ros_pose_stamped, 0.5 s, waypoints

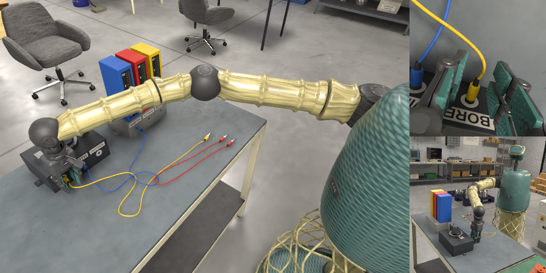R 1018 -51 57, 5 -3 -100, 52 85 0, 37. Camera 550 473 804, 3 -73 -68, -100 -7 4
pose: {position: {x: 1.0182, y: -0.0513, z: 0.0569}, orientation: {x: 0.270, y: 0.962, z: -0.009, w: 0.029}}
gripper: {position: 0.0368}

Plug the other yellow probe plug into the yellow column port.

pose: {position: {x: 1.0065, y: -0.0508, z: 0.0795}, orientation: {x: 0.299, y: 0.954, z: -0.010, w: 0.029}}
gripper: {position: 0.0486}
